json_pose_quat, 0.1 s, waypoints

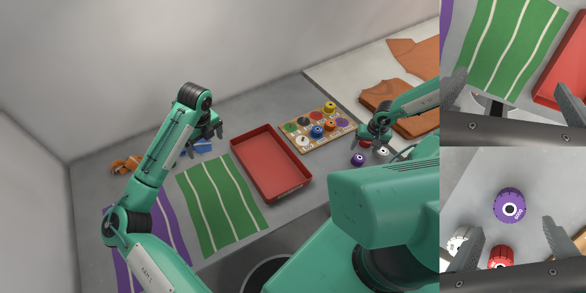R 255 -573 90, 0 1 -100, 82 57 0, 73. L 569 -15 317, 0 0 -100, 0 -100 0, 110. Base. Camera 132 204 957, 50 -32 -80, -63 -77 -9
{"right": {"position": [0.255, -0.573, 0.090], "rotation": [0.004, -0.461, -0.887, -0.003], "gripper": 0.073}, "left": {"position": [0.569, -0.015, 0.317], "rotation": [0.001, -1.000, 0.000, 0.001], "gripper": 0.110}, "base": [0.000, 0.000, 0.000]}

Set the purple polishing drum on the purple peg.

{"right": {"position": [0.246, -0.565, 0.082], "rotation": [-0.001, -0.460, -0.888, -0.004]}, "left": {"rotation": [0.001, -1.000, 0.000, 0.000]}}
